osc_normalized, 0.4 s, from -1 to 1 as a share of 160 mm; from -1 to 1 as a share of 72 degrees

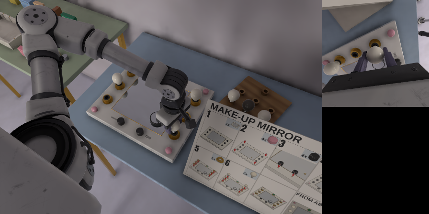R 559 -73 104, -1 0 -100, -98 20 1, 44. Base. Camera 239 -264 787, 44 33 -83, 52 -85 -6

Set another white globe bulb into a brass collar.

[0.000, 0.000, -0.024, 0.000, 0.000, 0.000, 0.28, 0.000, 0.000, 0.000]
